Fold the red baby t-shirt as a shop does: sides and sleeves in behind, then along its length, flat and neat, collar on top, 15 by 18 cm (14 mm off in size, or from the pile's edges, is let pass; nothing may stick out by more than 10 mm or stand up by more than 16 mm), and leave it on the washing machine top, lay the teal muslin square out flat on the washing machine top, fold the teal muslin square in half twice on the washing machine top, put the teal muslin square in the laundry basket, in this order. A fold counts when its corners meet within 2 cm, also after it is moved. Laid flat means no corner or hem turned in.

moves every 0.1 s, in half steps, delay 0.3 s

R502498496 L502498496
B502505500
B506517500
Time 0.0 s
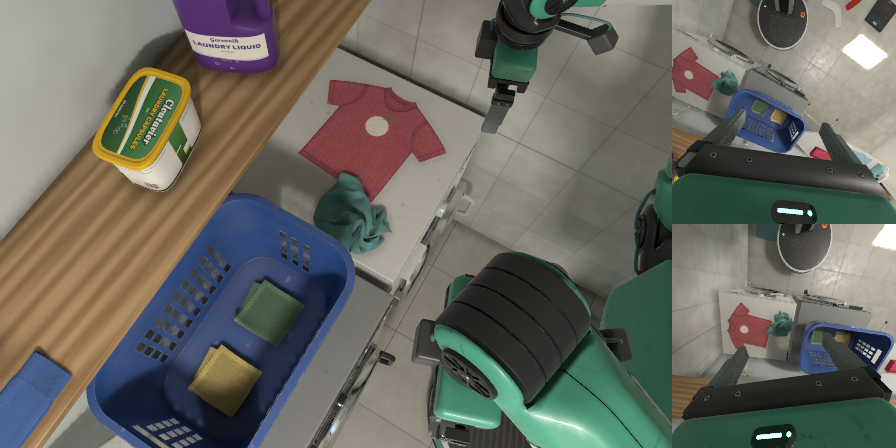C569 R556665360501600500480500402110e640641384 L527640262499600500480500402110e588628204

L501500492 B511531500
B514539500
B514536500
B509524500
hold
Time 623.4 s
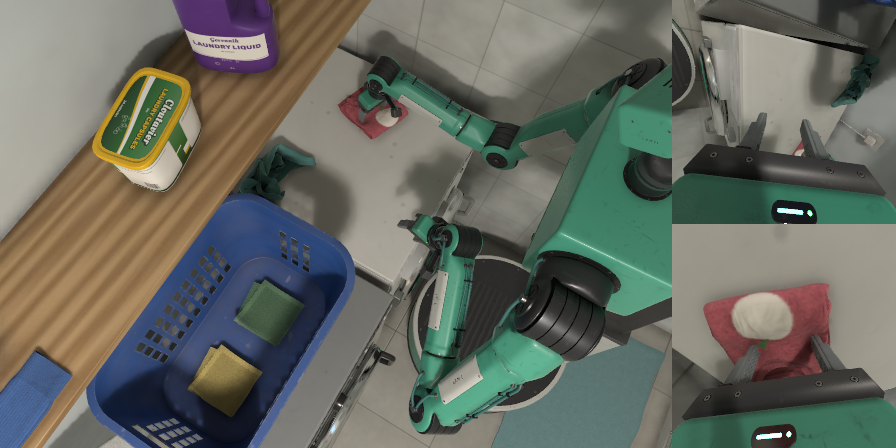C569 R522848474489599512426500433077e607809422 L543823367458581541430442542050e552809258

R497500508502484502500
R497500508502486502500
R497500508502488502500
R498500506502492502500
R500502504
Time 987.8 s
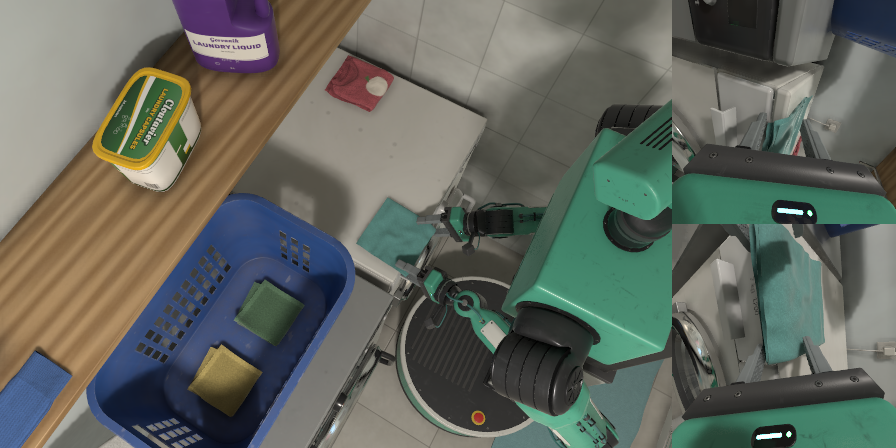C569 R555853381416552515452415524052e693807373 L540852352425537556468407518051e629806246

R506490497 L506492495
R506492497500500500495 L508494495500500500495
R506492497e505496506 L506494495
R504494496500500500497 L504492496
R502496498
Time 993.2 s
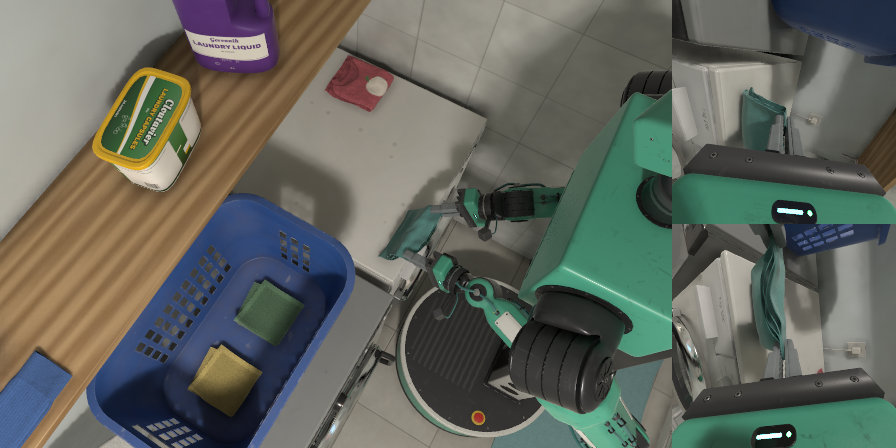C569 R558820380415551514452415523004e696777374 L541820351425537555468407519004e630777245

Re498488498 L498492498e500488502
hold
R500498498
hold
hold
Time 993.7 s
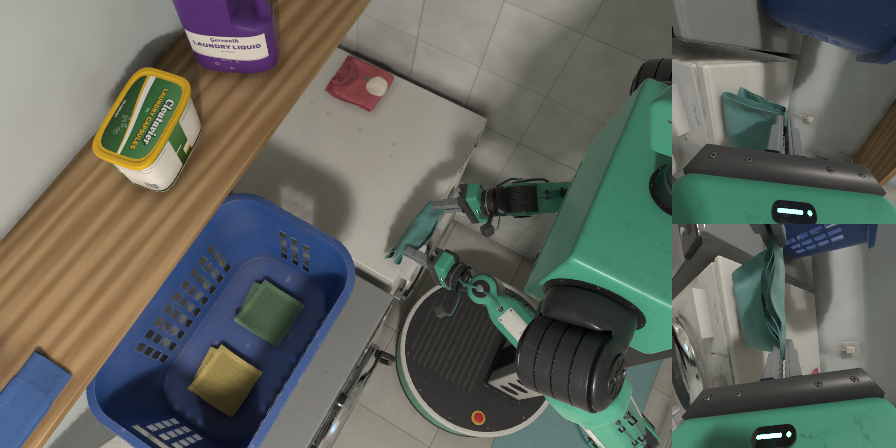C569 R558815380415551514452415523004e696771374 L541816351425537555468407519004e630771246

hold
hold
hold
hold
hold
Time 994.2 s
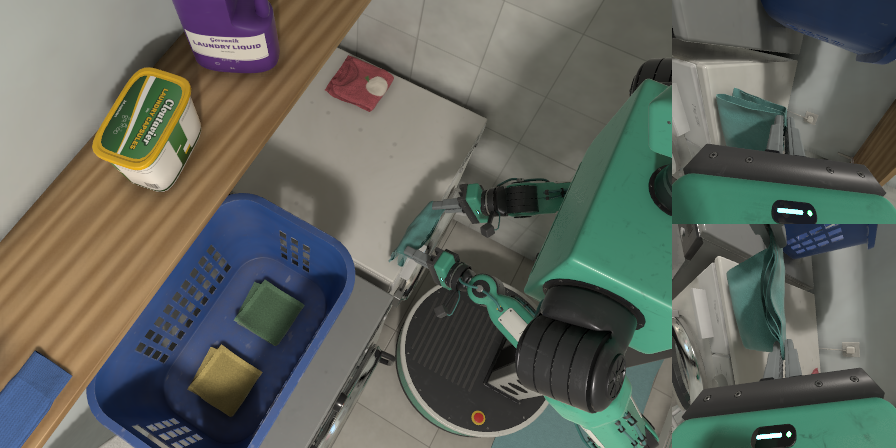C569 R558815380415551514452415523004e696771374 L541816351425537555468407519004e630771246

hold
hold
hold
hold
hold
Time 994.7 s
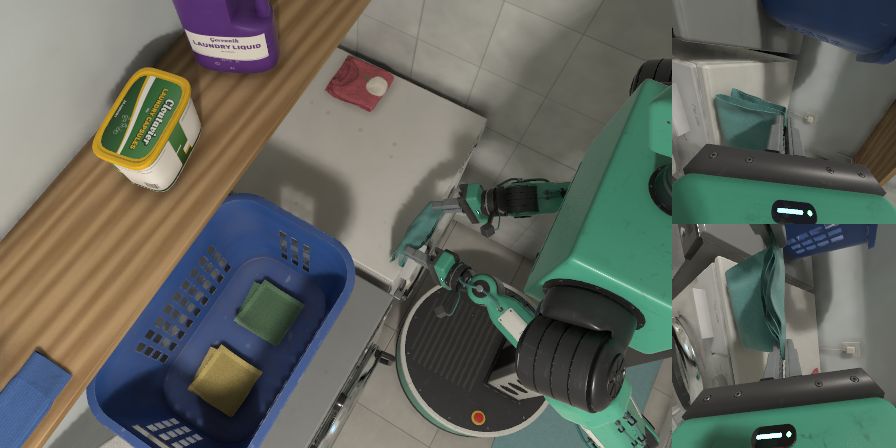C569 R558815380415551514452415523004e696771374 L541816351425537555468407519004e630771246

hold
hold
hold
hold
hold
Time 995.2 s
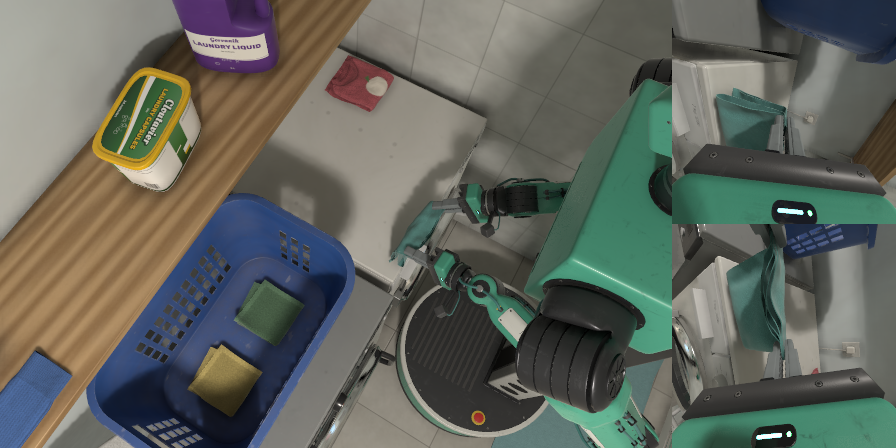C569 R558815380415551514452415523004e696771374 L541816351425537555468407519004e630771246

hold
hold
hold
R496486502 L496486500498500498500
R490472503498502498500 L492472501496500496500
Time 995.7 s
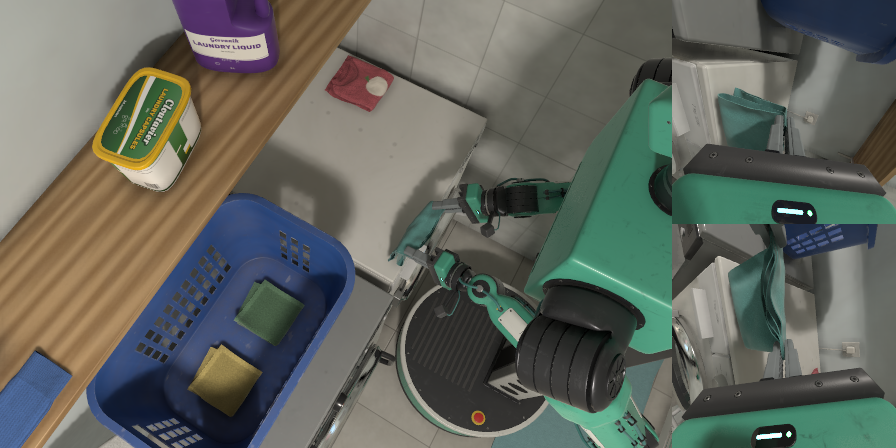C569 R558815380415551514452415523004e696771374 L541816351425537555468407519004e630771246

R486462503 L488462505495500494500
R484458505498500498500e488508527 L484458505495500494500
R484454505498500498500e485510533 L482454504495500492500
R481452506496500498500e480512528 L482452504495500492500
R479450506496500496500e474514520 L481450506493500491500
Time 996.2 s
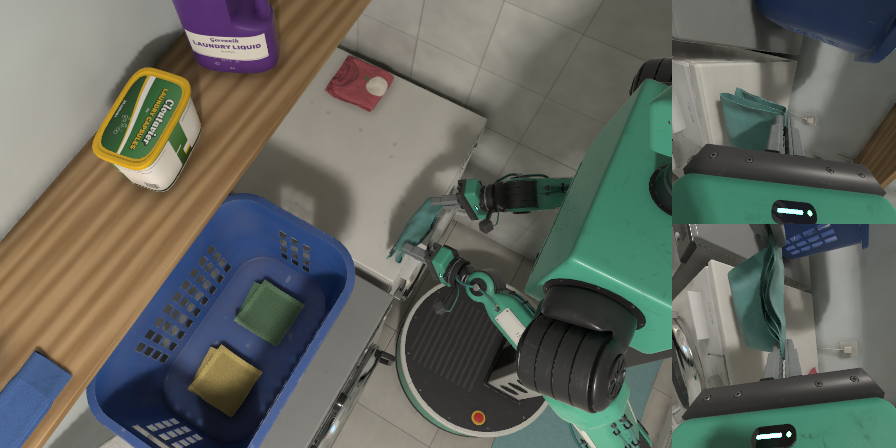C569 R555807381416553514451416524004e694773377 L538808352427543553464410523004e625774243

R475446508e468518519 L479446506493502491500
R473444508498500496500e462520519 L475444506491502489500
R471442508498502496500e456524518 L473444506491500489500
R469440507496502496500 L471442506493500491500
R467442507496500496500 L469442505495502494500
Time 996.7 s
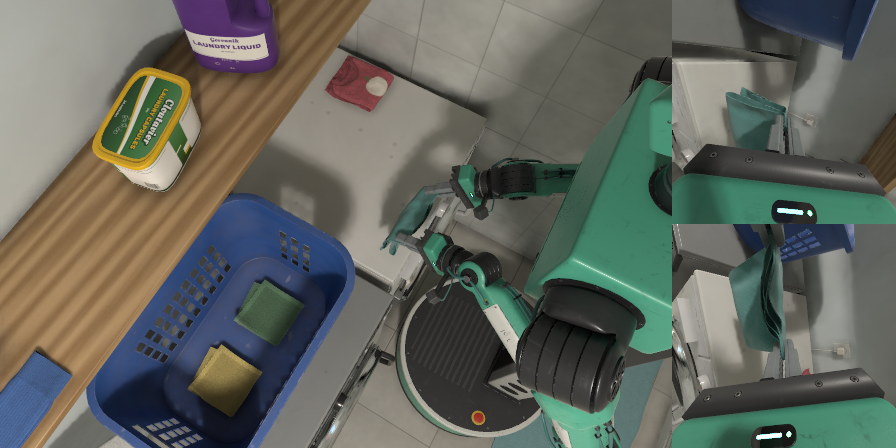C569 R549793383418556513448419527004e687777383 L532794354432553551456415530004e614779244

R463440507496500496500 L465440507495502494500
R461440507496500496500 L463440507494502496500
R459442509498500496500e413526513 L459440505494502496500
R457440508498500496500e406524514 L457442504494504496500
R457440508497500494500e399518512 L457442506
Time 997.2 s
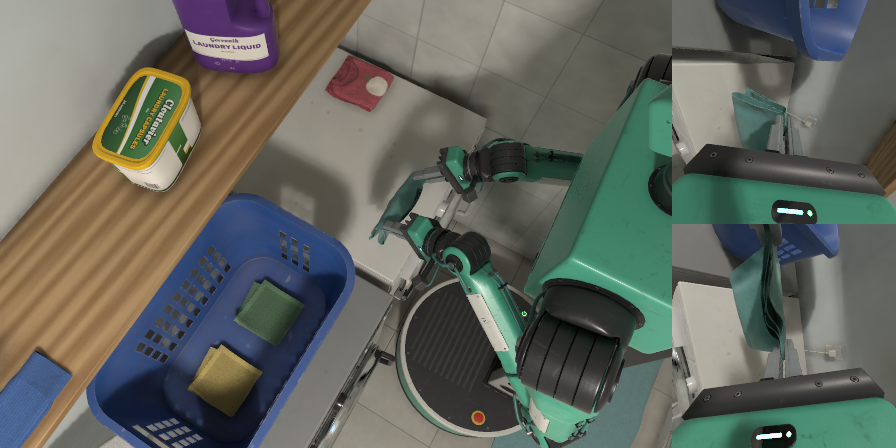C569 R541780385420559511446421529004e670784386 L525780356436559549452419534004e602785255

R455442508497500494500e395514509 L457442506496502498500
R455442508496500496500e395508509 L457442506494502496500
R457442510496502496500e397504509 L457442508494502496500e438504575
R459444513498502496500e399498512 L459444511494502498500e440498573
R461446513498500496500e405492512 L461446511496502498500e440494567
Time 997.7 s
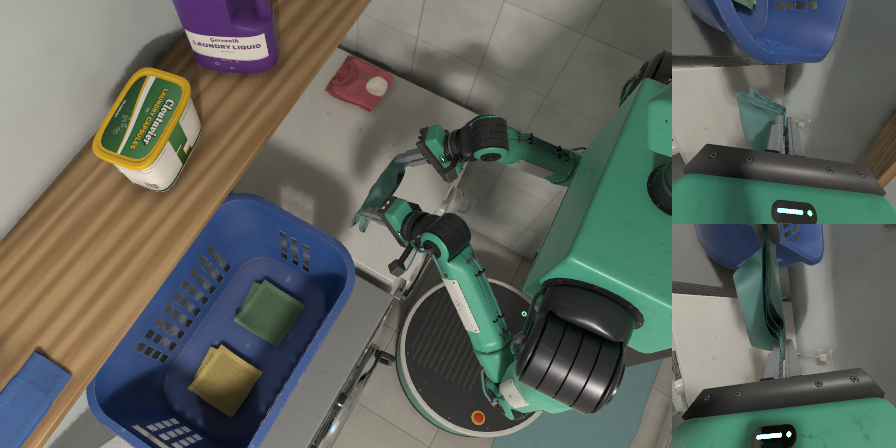C569 R528763388423563509442425531004e644788389 L512764358440564548450423540004e586789271

R461448511e409488512 L463448509e441490563
R461450511498500498500e413484511 L461450509498500498500
R463452513498502498500e419482511 L463452509
R465454513498502498500 L465454511498500498500
R467456511498500498500 L467458511498500498500
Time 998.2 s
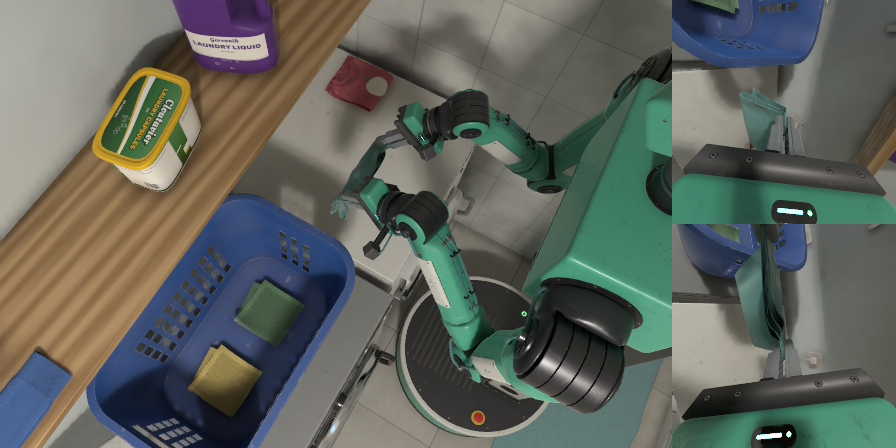C569 R518751391425566508440427532004e619786392 L502752361442566547449425542004e571787288

R469458511 L469460509498500498500
R471462512500500498500 L471464510498500498500e438478527
R473466510 L473464510e429478512
R477470508498500498500 L475470506498500500500e441480511
R481474508 L480474504
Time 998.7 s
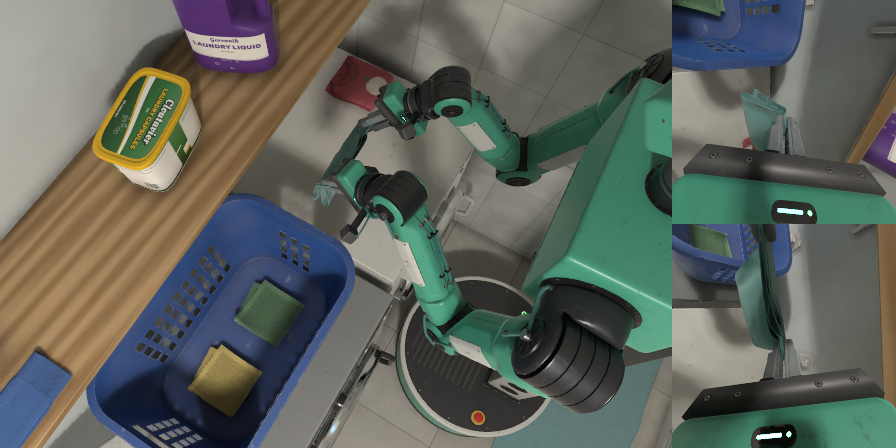C569 R508739395426567508438429533004e602780395 L492740365443568546448427544004e556782299

R490482505 L490482503
hold
hold
hold
hold
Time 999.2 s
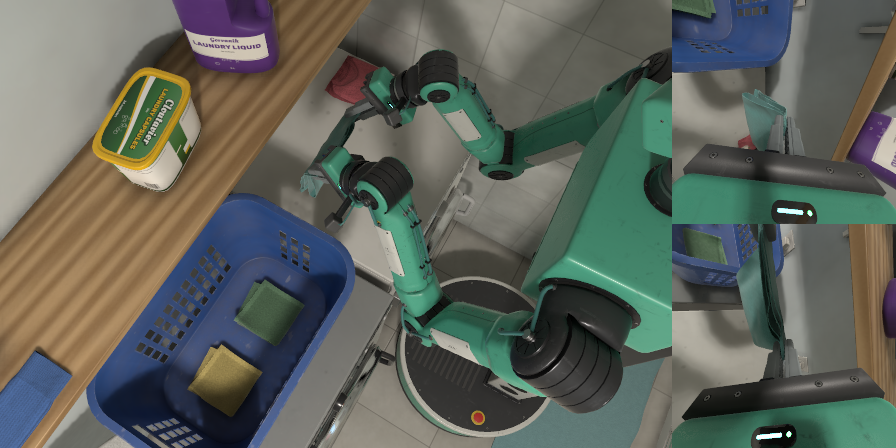C569 R504735397427568507438429533004e594777396 L488736366443569546448427544004e547778302

hold
hold
R504498498
hold
hold
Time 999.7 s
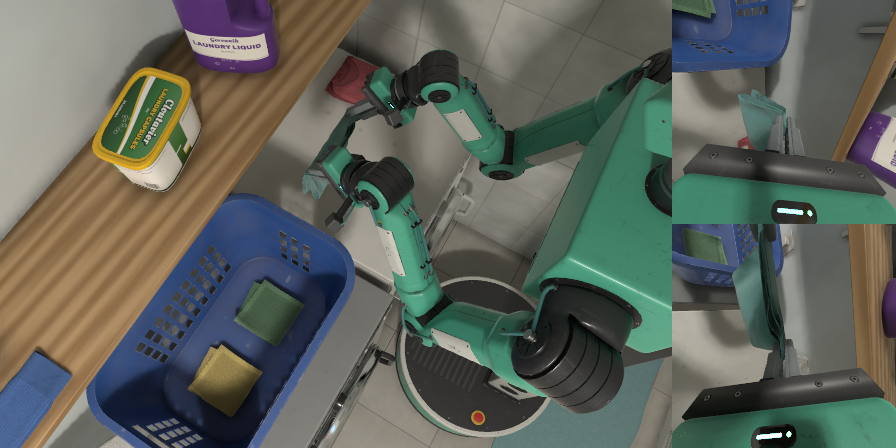C569 R504735396427568507438429533004e595777396 L488736366443568546448427544004e547778302

hold
hold
L502498498
hold
hold
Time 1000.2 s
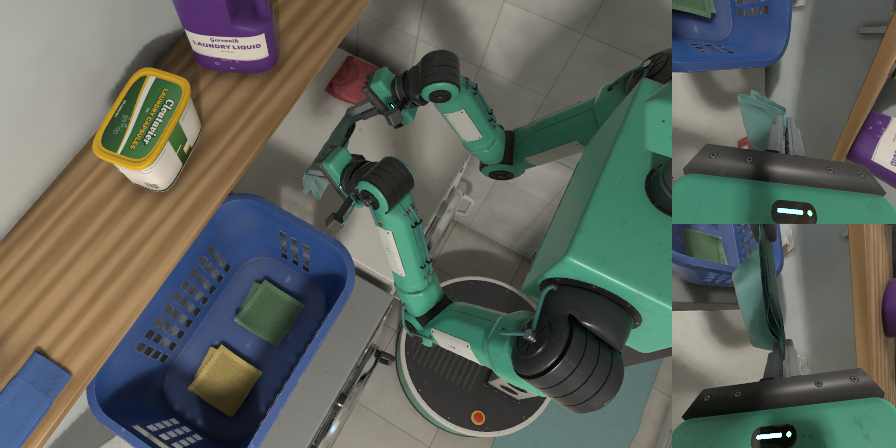C569 R505735396427568507438429533004e595777396 L488736366443568546448427544004e547778302

hold
hold
hold
hold
hold
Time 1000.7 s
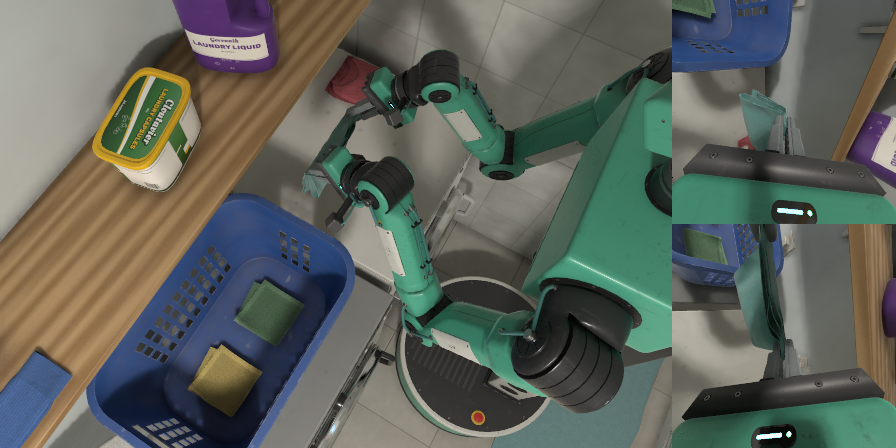C569 R505735396427568507438429533004e595777396 L488736366443568546448427544004e547778302

hold
hold
hold
hold
B500501500
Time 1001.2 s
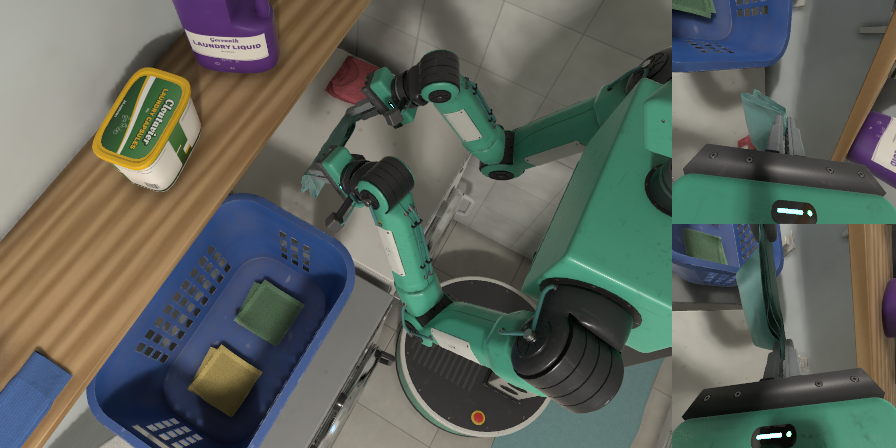C569 R505735396427568507438429533004e595777396 L488736366443568546448427544004e547778302

B499505500
B497514500
B495524500
B494533499
B493541499
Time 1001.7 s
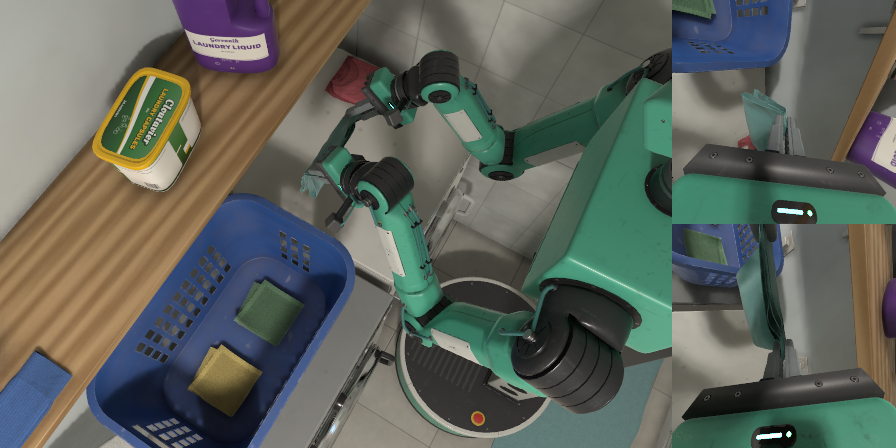C569 R504735395427568507438429534004e594777393 L488736365443569545448427545004e546778300

B491550499
B489556500
L502498496 B488561499
R504498498 B488565499
B487568499
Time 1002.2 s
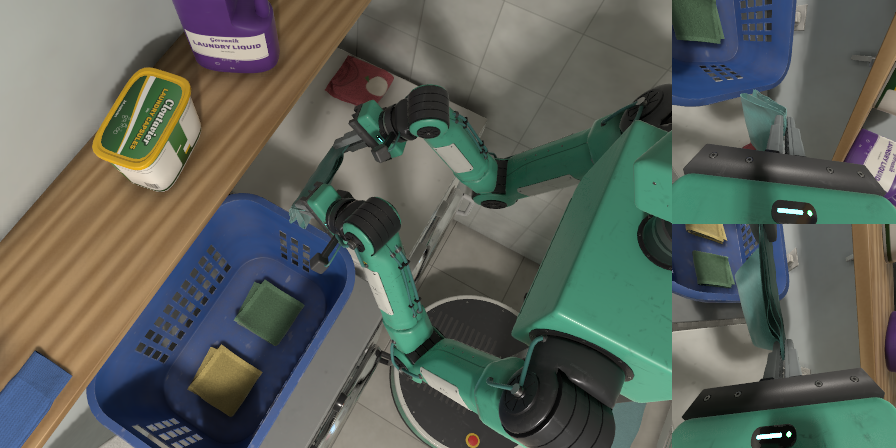C569 R496735369427568507438429534004e586777371 L479736339443568546448427545004e539778278

B487570500
B487571499
B487568499
B487566499
L504498502498500500500 B488563499
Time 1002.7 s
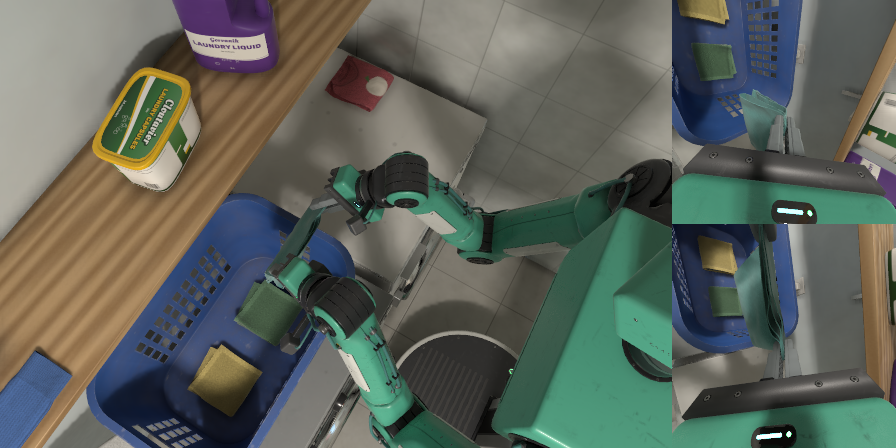C569 R484735334427568508438429534004e575777337 L467736304443568546448427545004e527778244

B490557499
B491550500
B492543500
B493535499
B495527499
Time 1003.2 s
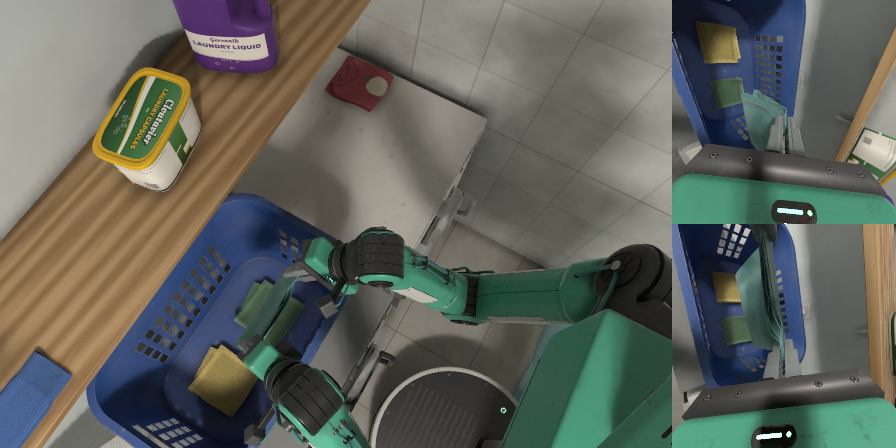C569 R475735307427568508438429534004e565777307 L458736277444569546448427545004e516778213

B497517500
B498508500
hold
L506498504
hold
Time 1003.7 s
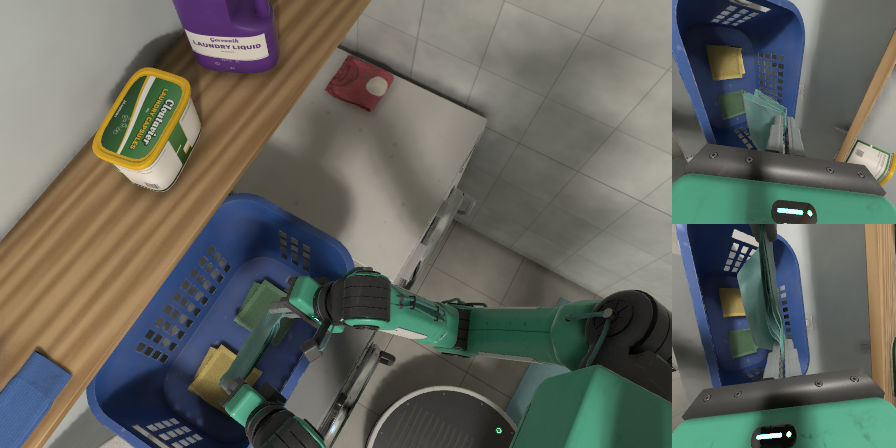C569 R471735295427568508438429534004e561777295 L454736265444569546448427545004e512778202

hold
hold
hold
hold
hold
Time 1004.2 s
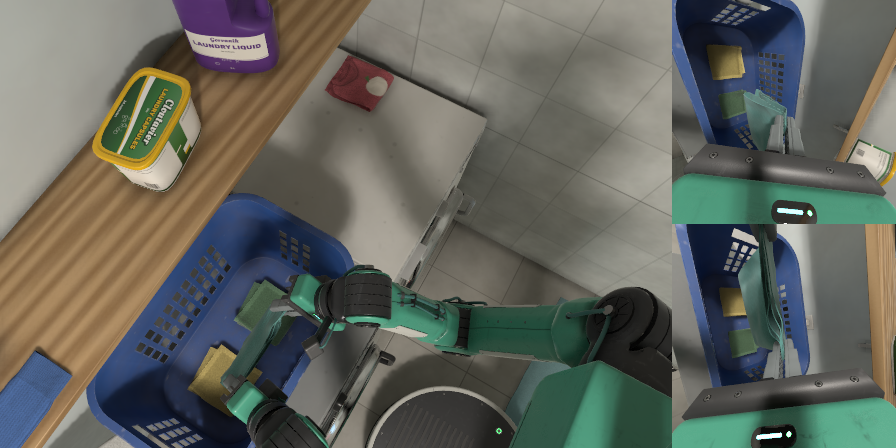C569 R471735296427568508438429534004e561777295 L454736266444569546448427545004e512778202

R494506505 L492506505
R481514512498500498500 L481514512498500498500
R473522516498500496500 L473522516497500494500
R468526517499500494500 L468524517497498494500
R466530521497500494500 L466528519499498494500
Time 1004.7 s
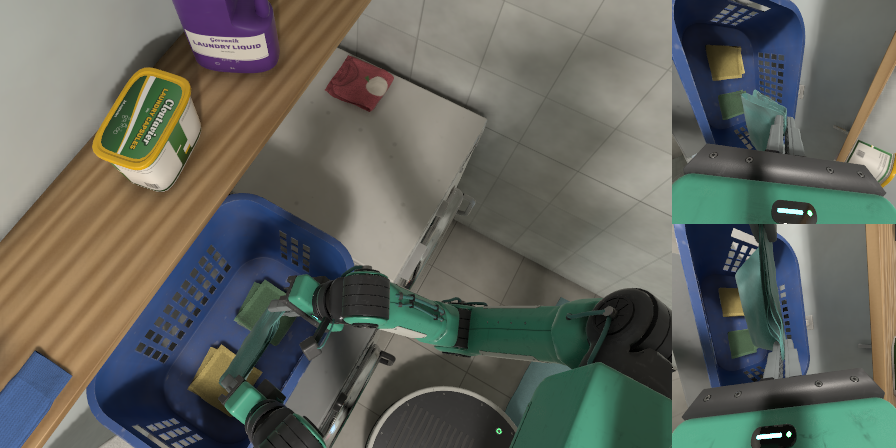C569 R469737297427568508438430534004e561777295 L452738267444569546448428546004e512778201

R466532521496500496500 L466530519499500494500
R464534521496500496500 L464534521497500494500
R464538521497500494500 L464538521497498494500e491492509
R464542523497500494500 L462542521497498494500e493494509
R464544523497500494500 L462544521497500494500e489492509
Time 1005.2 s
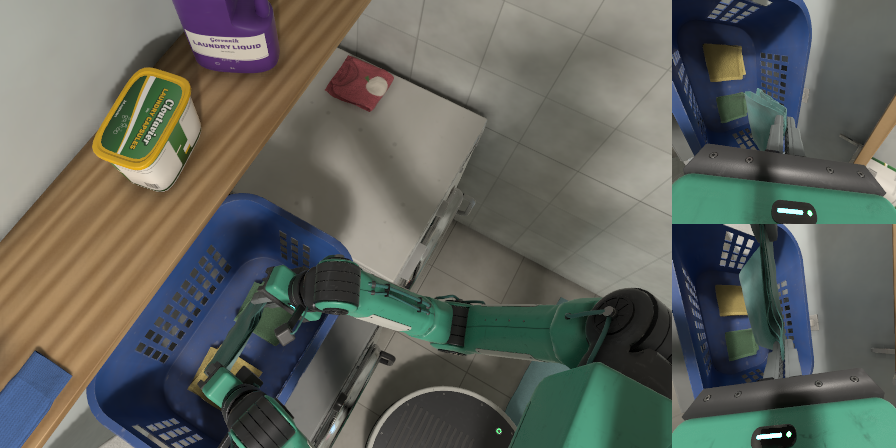C569 R458746303431572505434434536004e559776296 L442747274449574543443433547004e509776203

R464546523497500494500 L464546521495500492500
R466548521497500494500e491490513 L464546519495498492500
R468552521497500492500 L466550519497496492500
R470552522495500492500 L468552519497496492500
R470552520495500492500 L470552518495496492500
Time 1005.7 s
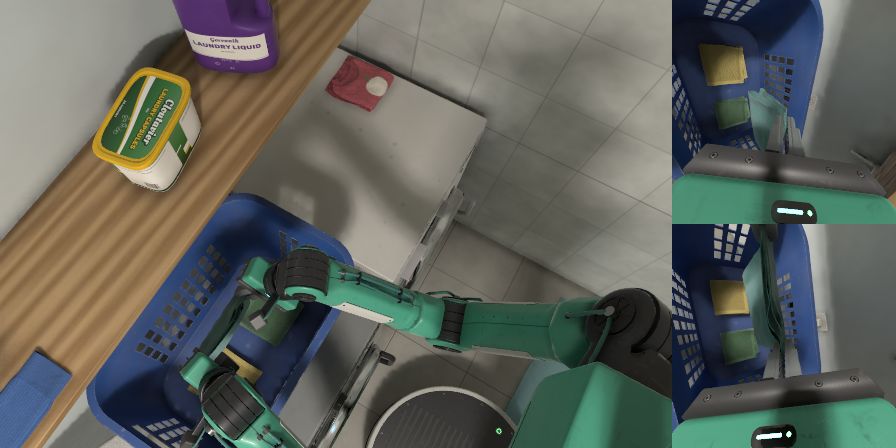C569 R448758309435576503430439538004e557774298 L432758279453579540438439549004e506775205

R472552518495500492500 L471552516495496492500
R475552516497502494500 L471552514497496492500
R477552514497502494500 L473552514497496490500
R479550514497500494500 L477550512497496492500e489488515
R481548514497500494500 L479548510497498494500e489488515
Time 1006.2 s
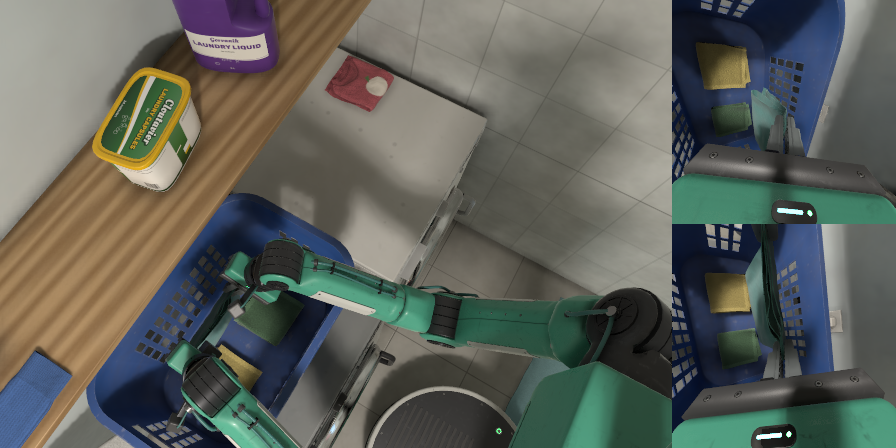C569 R440772314441581499426447540004e554772299 L424773285459584535432446549004e503772207

R485546513497500494500 L483546509497498494500
R487542509497500494500 L483540507497498494500
R489536507497500494500 L486536505497498494500
R492530505 L490530503498498496500
R498516504 L496518500498498498500
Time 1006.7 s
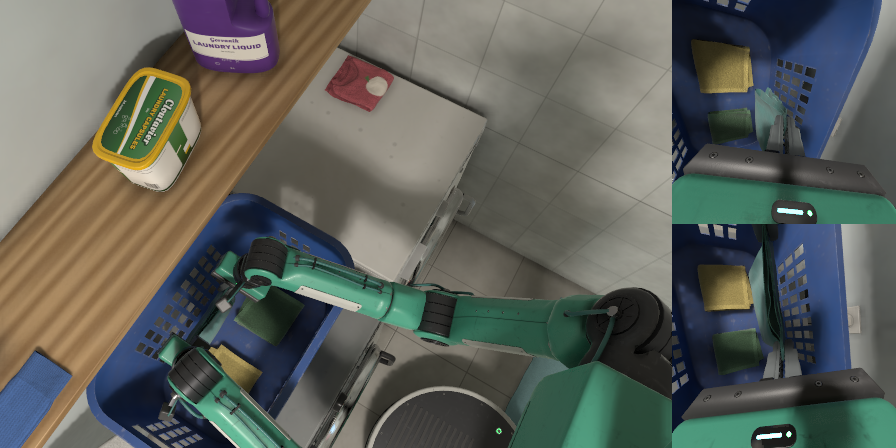C569 R434787318446584495422453542004e550769300 L417787288465588532427453549004e501770209

R502504500500502498500
hold
hold
R504496500 L500496498
Le488494497
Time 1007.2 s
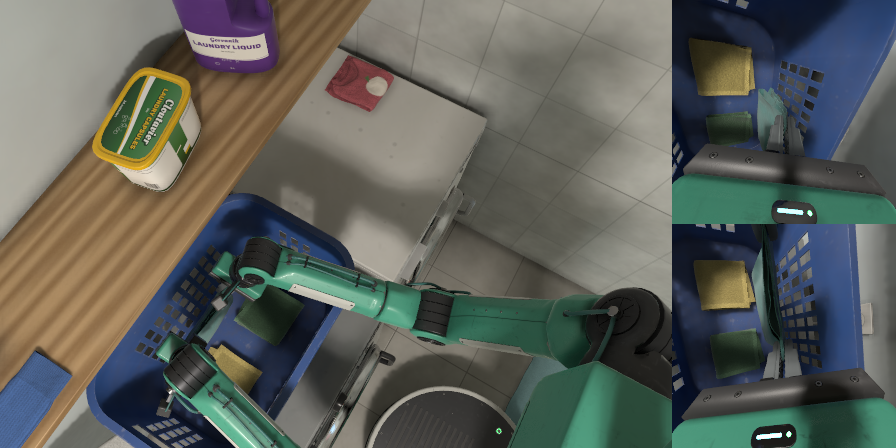C569 R432790318448585495422455543004e549768300 L416791289466589531426455549004e500769210

L500494498e464494473
Le440490449
L500494496e429482440
Le427474442
Le428468446
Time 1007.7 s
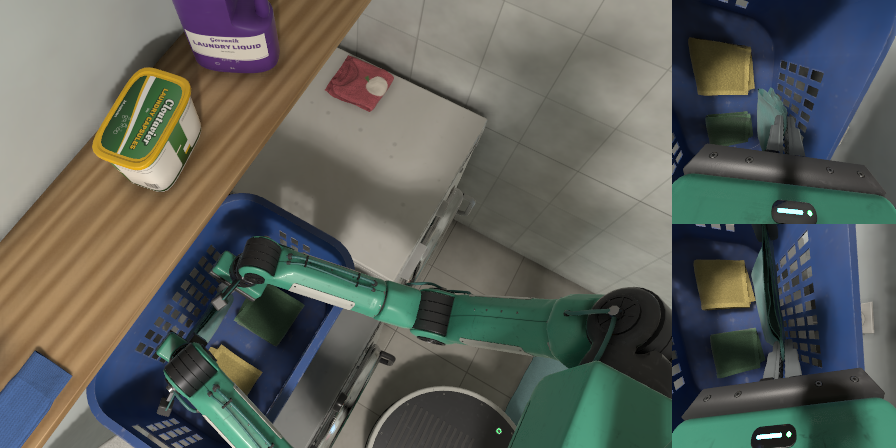C569 R432790319448585495422455543004e549768300 L416791289465589530426454549004e494768205

L502496498e430462450
Le430454454
L504496498500500498500e433448460
L504496498e437442465
Le438436471
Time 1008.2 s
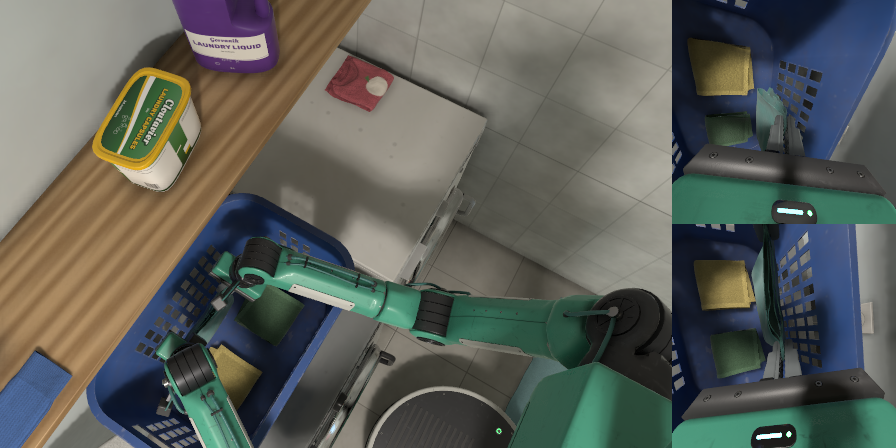C569 R432790319448585495422455543004e549769300 L416791289465589530426454549004e476760190

L504496498e442434475
Le445430481
L504496498500502498500e449428488
L506496500e454424492
Le460424499
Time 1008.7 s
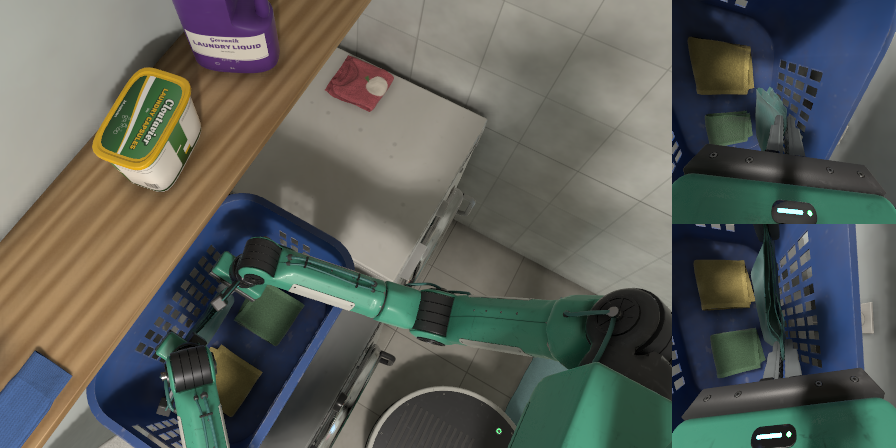C569 R432790319448585495422455543004e549769300 L416791289465589530426454548004e461745182

Le463422505
L506496499500500498500e467422509
L504496498e473422514
L504498500e478422520
Le484424527
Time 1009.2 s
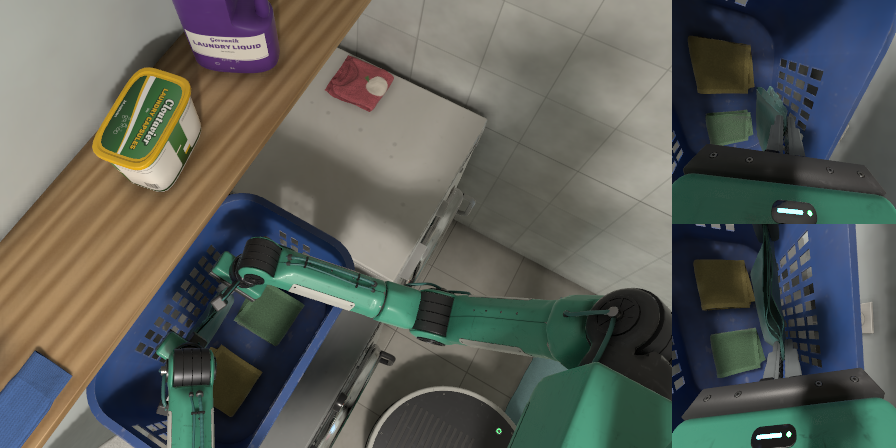C569 R432790319448585495422455543004e549769300 L416791289465589531426454549004e450725181

L506498500e487424531
L506496500e491422535
Re497496510 Le497424540
Le503442536
hold
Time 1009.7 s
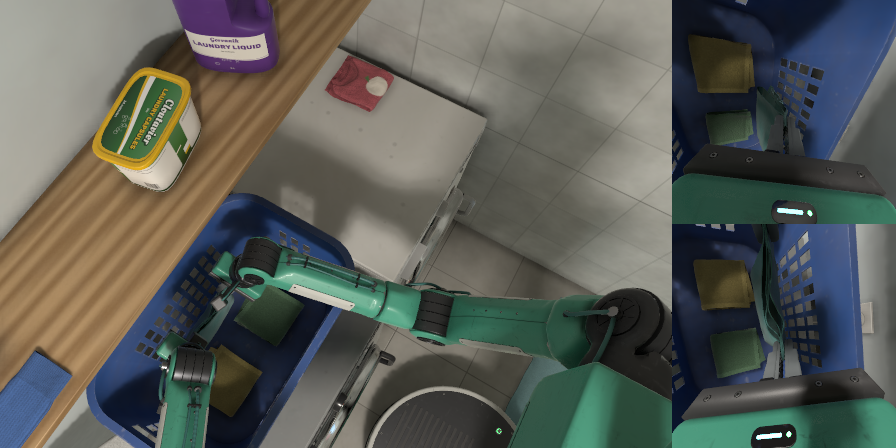C569 R432790319448585495422455543004e549769300 L416791289465589531426454548004e446704186

hold
hold
hold
hold
hold
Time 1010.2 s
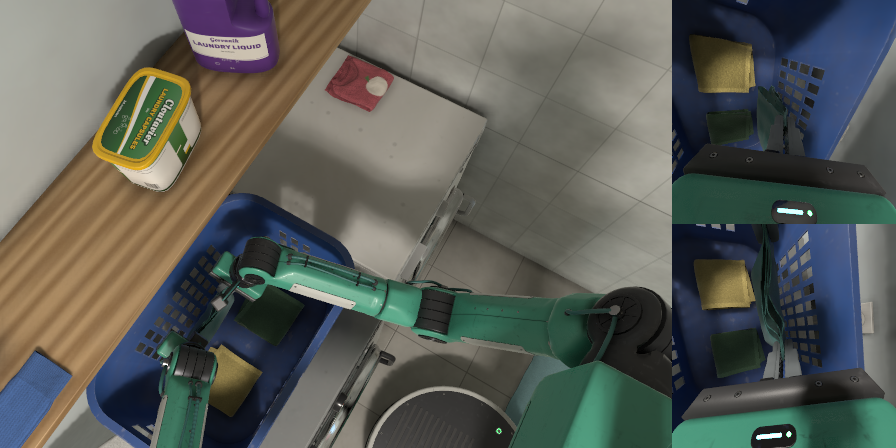C569 R432790318448585495422455543004e550768300 L416791289466589530425454549004e446696190

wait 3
Re495500512
R502496500e502494542
Re510484573
Re513470585 Le501498508
R504498502e511464585
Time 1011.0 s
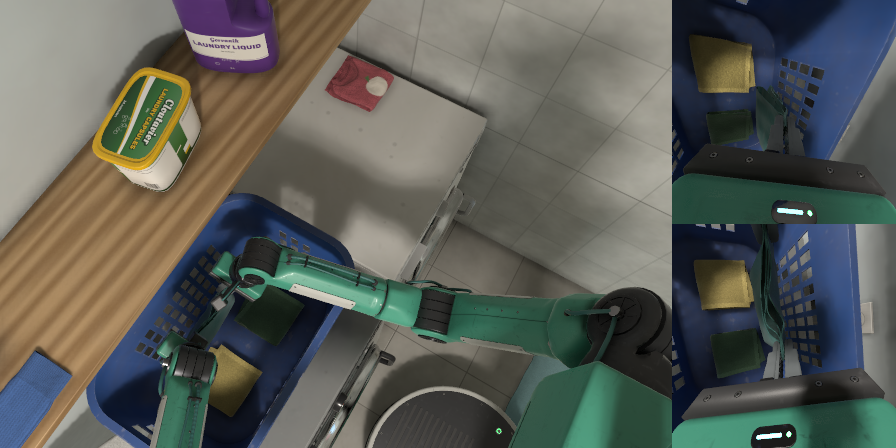C569 R432790318448585496422455543004e550768304 L416791289466589530426454549004e446697190

R502496502e507458581
R502496502e504454577
Re500446572
R502496500e499444566
Re495440560
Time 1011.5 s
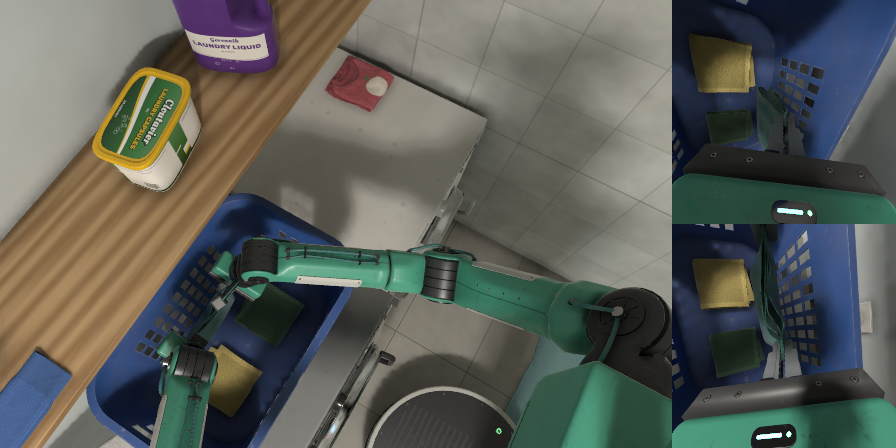C569 R432790318448585496422455543004e554759325 L416791289465589530426454549004e446696190

R502496500500500502500e491436555
R502494500e488432549
R502494500e484432543
Re481430537
Re477428532
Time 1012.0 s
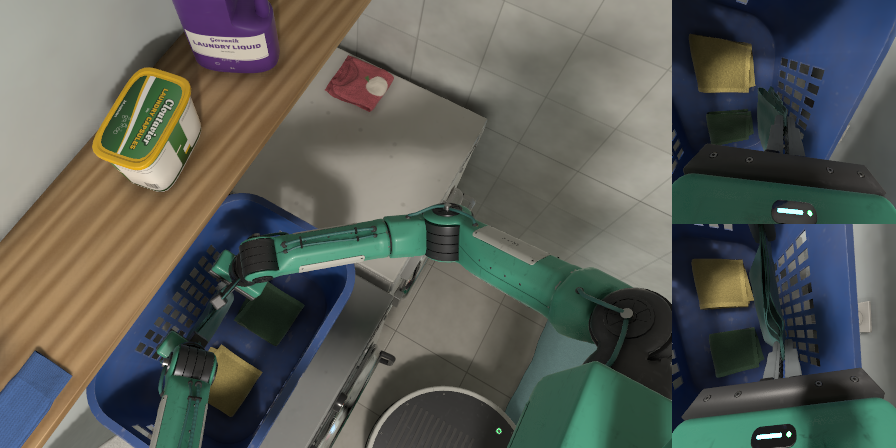C569 R432790318448585496422454543004e553744342 L416791289466589530426454549004e446696190

R502496500e476426526
R500494498e474426518
Re471424512
R502496498498500500500e469426507
R502496498e468426501
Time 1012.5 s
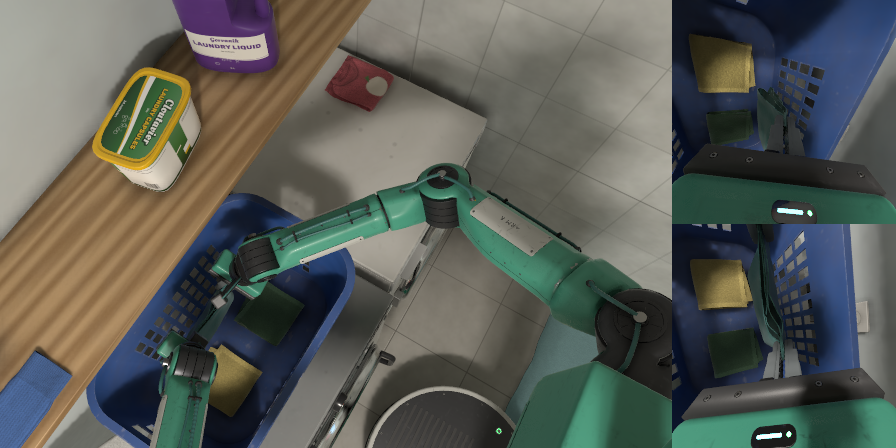C569 R432790319448585495422454542004e549724351 L416791289466589530426454549004e446696190

R502494496e468430495
R500494496e463428487
Re461430481
Re464432477
R502496496e474454480
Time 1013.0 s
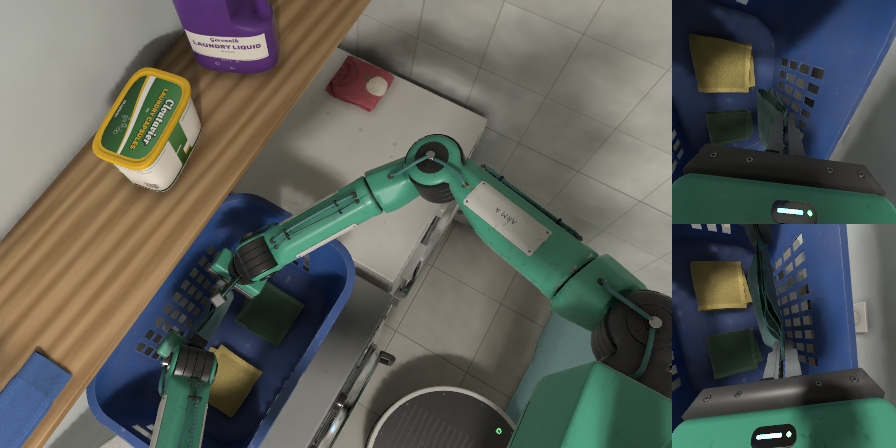C569 R432790319448585495422455543004e542704352 L416791289466589530426454549004e446696190

Re485480487
R504498496500500500500
hold
hold
hold
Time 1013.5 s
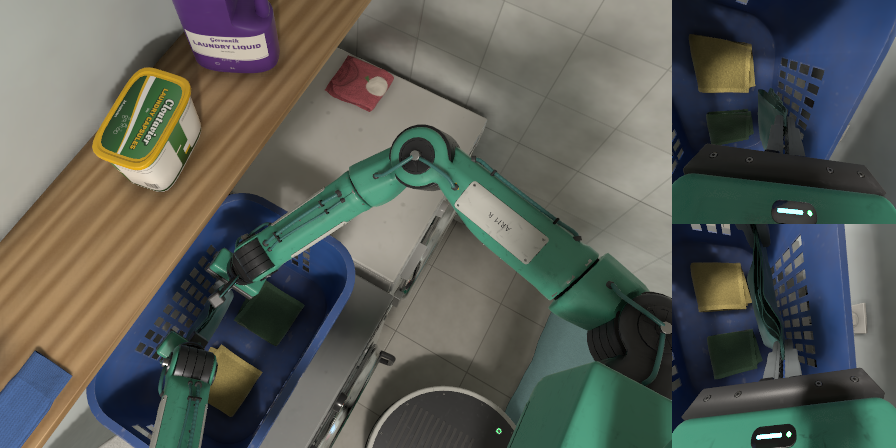C569 R432790318448585495422455543004e536693349 L416791289466589530426454549004e446696190

hold
R498504502 L496504500500500498500
R492508505500500498500 L490510503
R489514507 L487514507500498496500
R489516507498500498500 L487514507
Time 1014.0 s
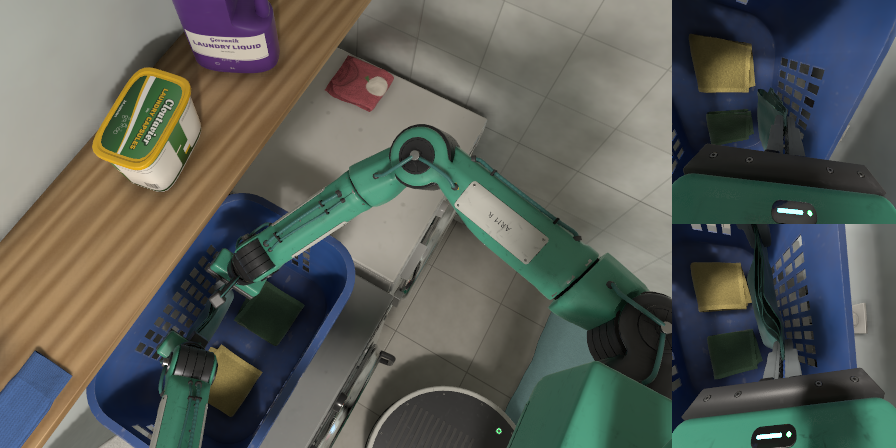C569 R432790319448585495422455543004e536694348 L416791289466589530425455549004e446696191

R487518507498500498500 L487516507498498498500
R487516507498500498500 L487516507498498498500
R489520507 L490520505498498496500
R491520507498500498500 L490522505
R494524505498500496500 L490524505498498498500
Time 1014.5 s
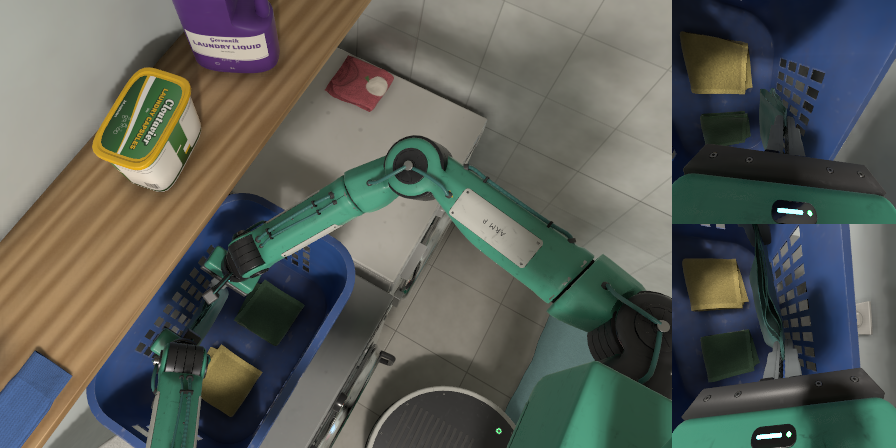C569 R428795321450586494421457543004e534700346 L412796291468590529424457548004e447701194

R494524505 L492526503498498496500
R498526502498502496500 L496526502498498496500
R500528500 L500526500498498496500e512526525
R504532498498500496500e490532477 L502530496e512526521
R506532499 L502532496498500498500e514530519
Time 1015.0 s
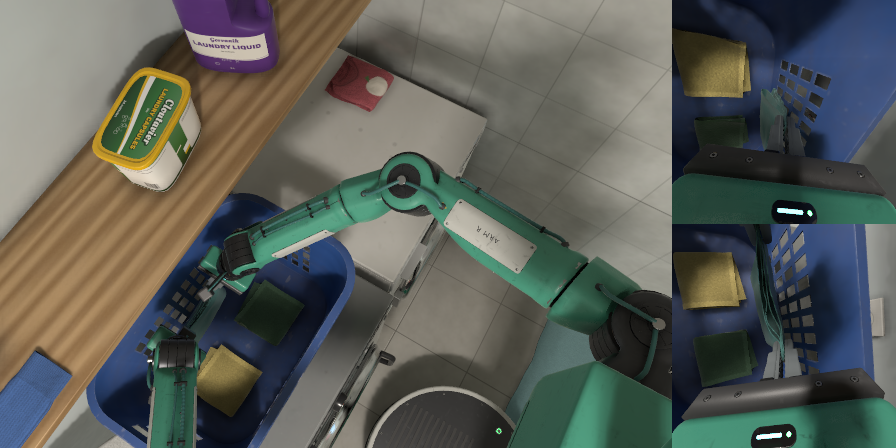C569 R425803323453588492420461544004e533708342 L409804293471592528421461547004e449707198

R508532497498500498500 L506534495498500498500
R510536497498500496500 L508536495498500496500
R510532495 L509532493498500496500
R515526491498500496500 L513526489496498496500
R523520488498500496500 L519520486496498496500
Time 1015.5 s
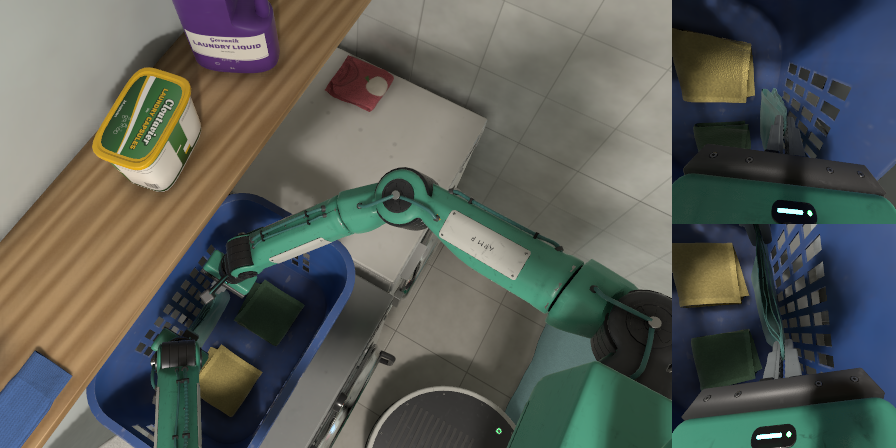C569 R426811323455589491418463544004e531715338 L409812293473593527420463548004e452713201

R529516484499500494500 L530518482496500496500
R534514481497500494500 L534516479496500496500
R534514479497502494500 L534514477496500496500
R534514479497500494500 L532514479497500494500e500504496
R532514481497500494500 L532514481497500494500
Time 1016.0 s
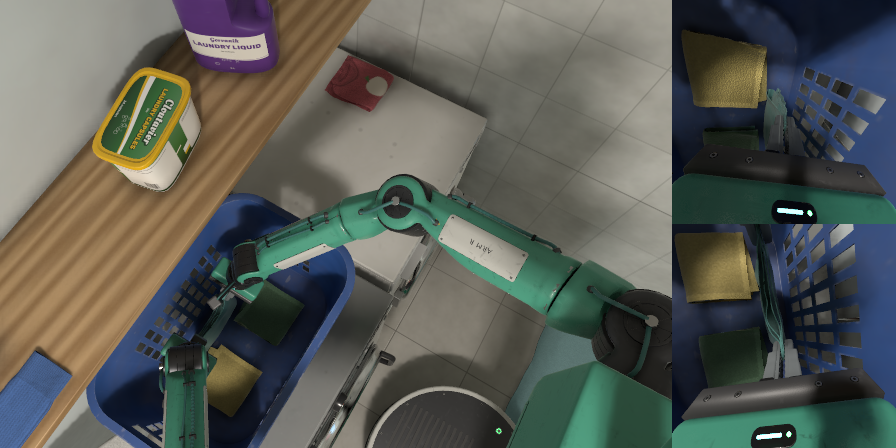C569 R432818319459590488417468545004e533718339 L415819289477594524418468548004e452716200

R532514483497500494500e502506500 L532512483497500494500
R532514483497500494500e500506498 L532514483495500494500
R530512482497500494500e502508498 L530514482495500494500
R528512482497500494500e504512498 L528514482497500494500
R527514484497500494500e502516496 L526514482497500494500
